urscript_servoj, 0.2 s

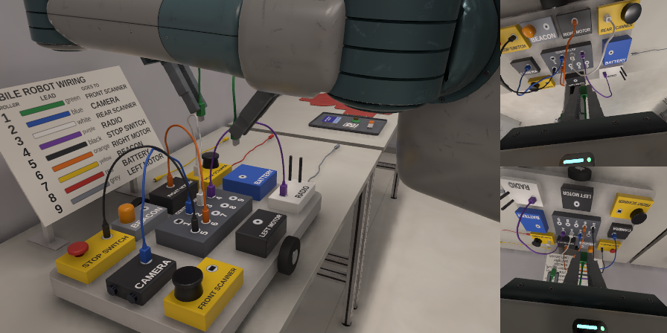R joints 111 -6 -100 132 63 -85 120, 416 151 321, 56 25 -79, -41 91 0, 16. L joints 93 26 -89 72 122 -102 -106, 608 127 322, -47 -21 -86, 40 -92 0, 16. Torso joints 831. Base. Camera -149 570 542, 73 -57 -39, -62 -79 0
servoj([1.9347, -0.1108, -1.7387, 2.3126, 1.0922, -1.4763, 2.0997]) # right
rq_move(223) # right
servoj([1.6262, 0.4539, -1.5600, 1.2594, 2.1249, -1.7889, -1.8505]) # left
rq_move(223) # left
set_torso([0.831])
set_base([0.000, 0.000, 0.0000])

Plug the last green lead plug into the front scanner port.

servoj([1.9340, -0.1081, -1.7394, 2.3134, 1.0908, -1.4750, 2.0986]) # right
rq_move(255) # right
servoj([1.6261, 0.4511, -1.5607, 1.2554, 2.1245, -1.7901, -1.8514]) # left
rq_move(255) # left
set_base([-0.023, 0.039, -0.0020])
